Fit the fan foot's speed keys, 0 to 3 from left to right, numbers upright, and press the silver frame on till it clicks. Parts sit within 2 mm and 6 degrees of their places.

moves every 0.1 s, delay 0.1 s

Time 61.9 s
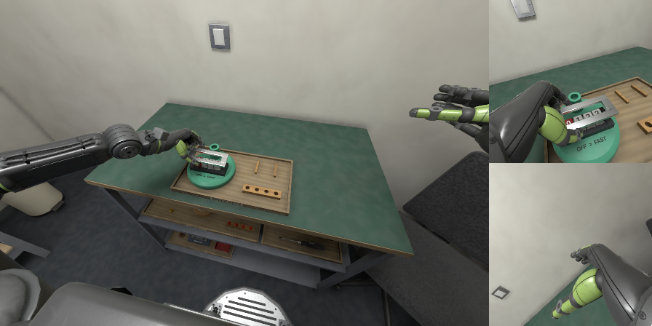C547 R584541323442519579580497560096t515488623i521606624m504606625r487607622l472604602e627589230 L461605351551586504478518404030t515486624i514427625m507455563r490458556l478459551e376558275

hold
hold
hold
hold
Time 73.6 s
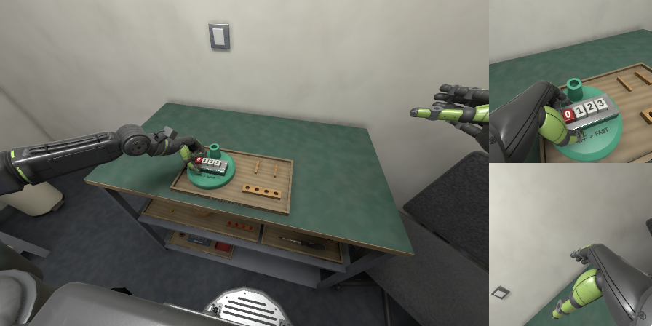C547 R584541323442519579580497560096t515488623i521606624m504606625r487607622l472604602e627589230 L461615352548587489478500402032t514487625i515425625m506457570r490459563l479461557e379559281

Lt500506500i500493500m500500501
Lt500517500i500480500m500500502r500500502l500500501
Lt501516500i501479500m500500503l500500502
hold
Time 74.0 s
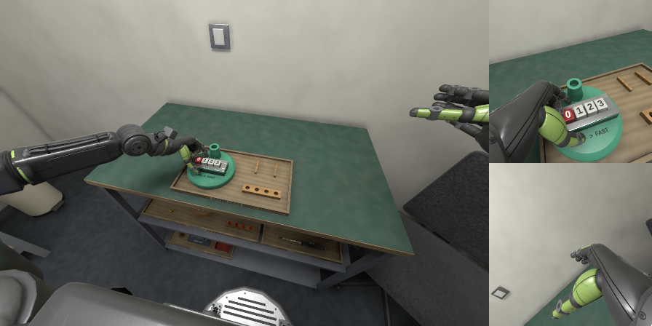C547 R584541323442519579580497560096t515488623i521606624m504606625r487607622l472604602e627589230 L461615352548587489478500402050t514499625i514411626m506457572r490459564l479461557e379559281

Lt501503500m500500502r500500502l500500502
Li500496500r500501501
L500497499i500498500
L500490499
L500481499500500499500
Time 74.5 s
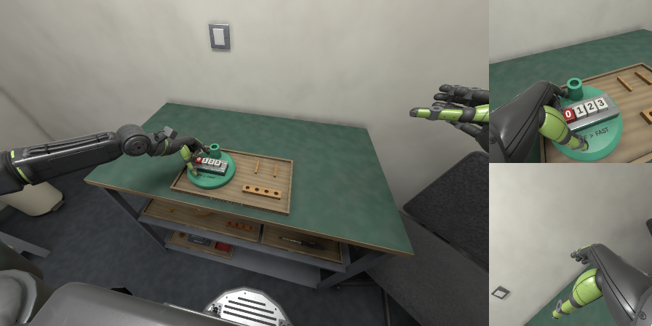C547 R584541323442519579580497560096t515488623i521606624m504606625r487607622l472604602e627589230 L461615352548587489478500402062t515505625i515400625m506457574r490460566l479461560e379559281

L497470498499500497500
L491462496499500495500i500501500
L480459492498500491500
L469460488497500488500
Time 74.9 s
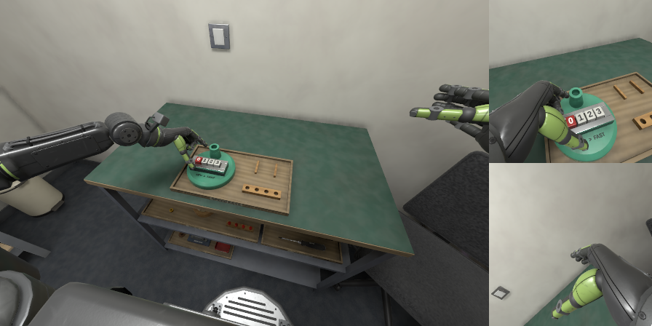C547 R584541323442519579580497560096t515488623i521606624m504606625r487607622l472604602e626589230 L460604352552585489478500402062t515505625i515400626m506457574r490460566l479461560e377557277

L461465486496500485500
L457470484496501484500
L457473484497501484500
L459476485497500486500
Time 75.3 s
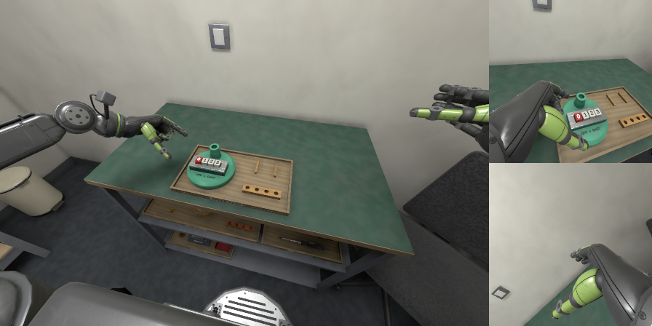C547 R584541323442519579580497560096t515488623i521606624m504606625r487607622l472604602e627589230 L445588346568572485479500402061t515505625i515401625m506457574r490460566l479461560e371554262

L466480487497500489500
L473483490498500492500
L481487493499501495500
L487491495
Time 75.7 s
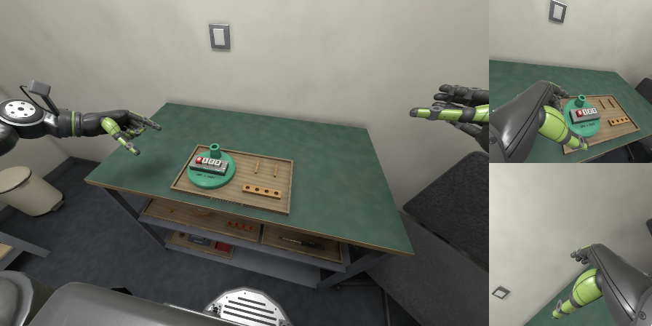C547 R584541323442519579580497560096t515488623i521606624m504606625r487607622l472604602e627589230 L430579341579559483479500402061t515505625i515401625m506457574r490460566l479461560e369552252

L494495497
hold
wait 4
L501500500
hold
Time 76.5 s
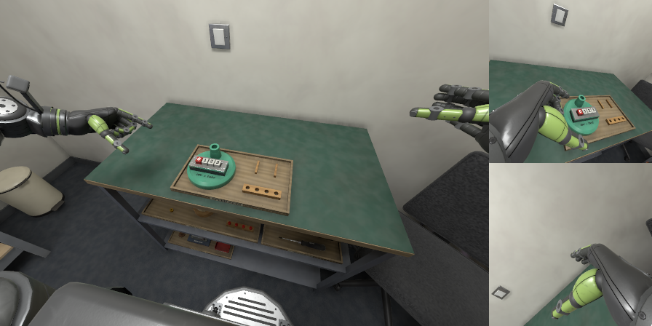C547 R584541323442519579580497560096t515488623i521606624m504606625r487607622l472604602e627589230 L427577339580558482478500402061t515505625i515401625m506457574r490460566l479461560e369552250

hold
hold
hold
hold
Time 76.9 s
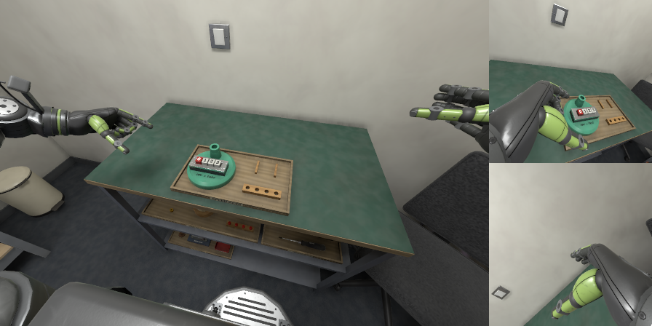C547 R584541323442519579580497560096t515488623i521606624m504606625r487607622l472604602e627589230 L427577339580558482478500402061t515505625i515401625m506457574r490460566l479461560e369552250

hold
hold
hold
hold
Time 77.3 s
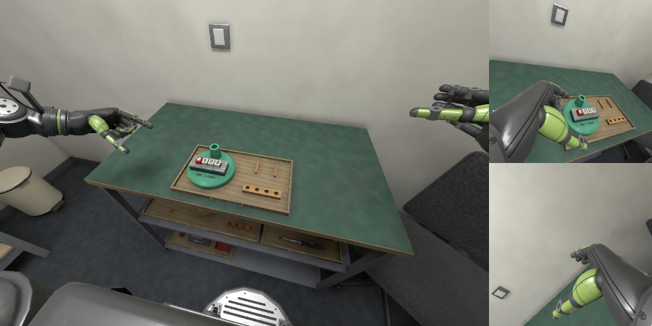C547 R584541323442519579580497560096t515488623i521606624m504606625r487607622l472604602e627589230 L427577339580558482478500402061t515505625i515401625m506457574r490460566l479461560e369552250

done
